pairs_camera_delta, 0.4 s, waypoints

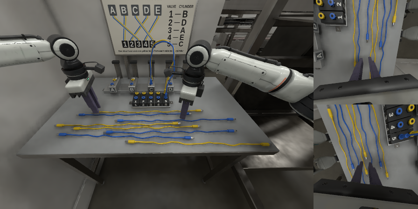R 122 43 476, 2 72 69, 38 -65 66, 21. L -282 18 489, -2 72 69, 19 68 -71, 21. Base. Head 0 43. Camera 442, 0 -73 -68

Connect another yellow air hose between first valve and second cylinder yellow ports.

R: position x=+23 y=+20 z=+5 rotation rx=-5.2 ry=+0.2 rz=-27.4 | L: position x=-55 y=+48 z=-13 rotation rx=-2.8 ry=-7.2 rz=+19.8 | base forward=+0 left=+0 turn_left=+0.0
